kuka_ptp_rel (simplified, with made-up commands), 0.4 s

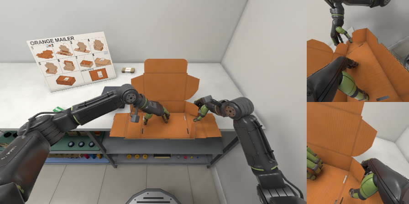R joints 16 30 -8 117 37 -82 36, 482 -209 843, 3 38 -92, 100 -9 0, 59, tips 16 10 124, 21 85 125, 4 84 125, -12 85 122, -27 83 111. L joints 60 27 -71 95 77 -60 -23, 451 -13 816, 2 -1 -100, -13 99 -2, 92, tips 15 6 124, 21 -100 126, 5 -101 125, -12 -104 122, -28 -102 103. Torso joints 369. Base. Head 0 47. Camera 100 -1 1337, 68 0 -73, 0 -100 0

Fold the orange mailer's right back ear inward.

R: PTP_REL {A1 1.87, A2 -8.47, A3 -9.72, A4 4.69, A5 -17.15, A6 -6.41, A7 13.36}
R: GRIP(59.6)
R: SET_thumb({thumb_x -1.0, thumb_y -0.5, thumb_z -0.1})
L: GRIP(94.6)
